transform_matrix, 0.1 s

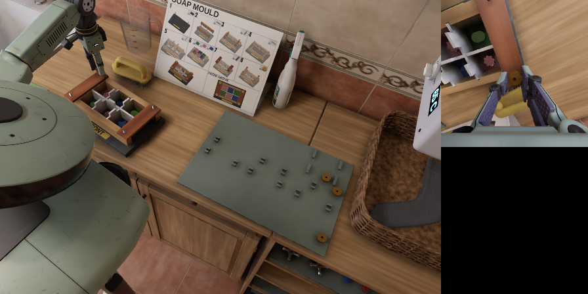R 580 412 111, 0 0 -100, 32 95 0, 25. Base. Camera 71 -371 911, 50 27 -82, 56 -82 7
matrix: -0.946 0.324 -0.001 0.580 0.324 0.946 0.000 0.412 0.000 0.000 -1.000 0.111; gripper: 0.025
base: 0.000 0.000 0.000

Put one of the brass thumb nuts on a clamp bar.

matrix: -0.946 0.324 -0.001 0.580 0.324 0.946 -0.001 0.412 0.000 -0.001 -1.000 0.105; gripper: 0.001
base: 0.000 0.000 -0.001
